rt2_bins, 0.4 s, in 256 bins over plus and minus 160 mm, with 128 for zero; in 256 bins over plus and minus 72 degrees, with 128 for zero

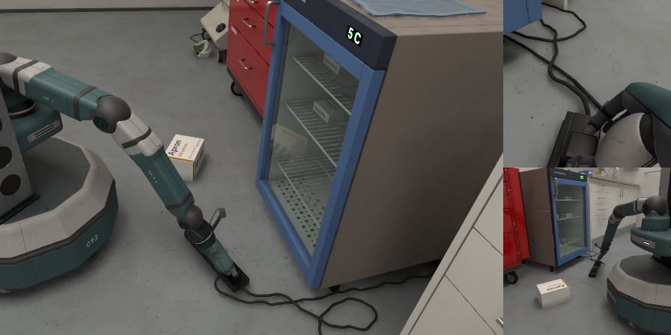R 160 -686 64, 49 -12 -86, -57 -79 -22, 13, tips 14 31 124, 16 73 124, 6 45 63. Camera -607 -1025 1103, 74 30 -61, 43 -90 9

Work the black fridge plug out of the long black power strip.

0 130 132 124 77 136 136 255 128 128 129 128 128 128 128 128 128
